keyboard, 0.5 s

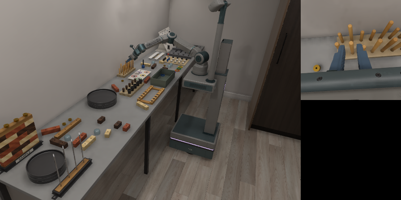R -207 809 2216, -65 71 28, 40 0 92, 22. Base. Camera 980, 2 50 87, 100 -3 0

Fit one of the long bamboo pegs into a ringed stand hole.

> a3 f10 w2
